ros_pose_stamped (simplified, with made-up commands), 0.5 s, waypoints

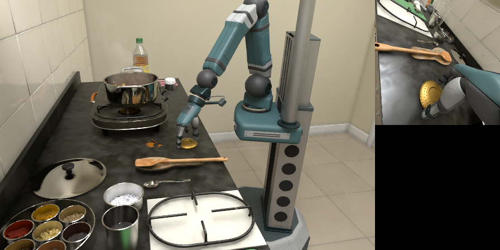R 327 374 845, 1 1 -100, 61 79 1, 49, tips 14 2 126, 14 86 127, 6 45 62. Base. Camera 184 1318 1343, 13 -90 -41, -99 -15 0
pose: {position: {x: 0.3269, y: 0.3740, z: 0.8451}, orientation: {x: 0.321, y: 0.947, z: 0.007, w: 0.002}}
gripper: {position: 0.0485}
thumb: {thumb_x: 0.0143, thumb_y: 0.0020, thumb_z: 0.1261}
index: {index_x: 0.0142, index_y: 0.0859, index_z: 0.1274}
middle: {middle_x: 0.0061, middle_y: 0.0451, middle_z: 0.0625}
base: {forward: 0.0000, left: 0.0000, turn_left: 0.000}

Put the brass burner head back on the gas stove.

pose: {position: {x: 0.3273, y: 0.3736, z: 0.9277}, orientation: {x: 0.322, y: 0.947, z: 0.011, w: 0.005}}
gripper: {position: 0.0335}
thumb: {thumb_x: 0.0161, thumb_y: 0.0302, thumb_z: 0.1260}
index: {index_x: 0.0169, index_y: 0.0617, index_z: 0.1254}
middle: {middle_x: 0.0061, middle_y: 0.0451, middle_z: 0.0628}
